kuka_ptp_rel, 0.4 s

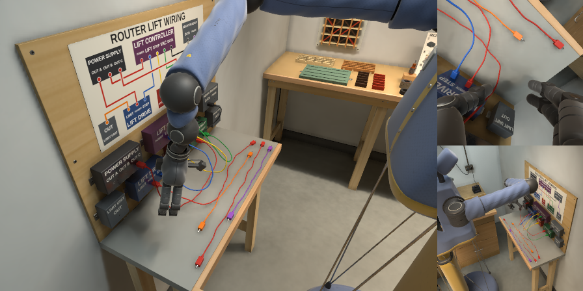R joints 93 0 -112 95 -68 -15 63, 713 212 160, 27 4 -96, -52 85 -11, 68, tips 0 -46 174, 15 44 174, -15 45 175. Torso joints 867. Base. Camera 331 683 768, 33 -74 -58, -91 -41 0

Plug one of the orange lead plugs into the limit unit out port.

PTP_REL {A1 1.23, A2 -1.28, A3 0.66, A4 -0.78, A5 -2.86, A6 2.09, A7 0.52}
GRIP(67.4)
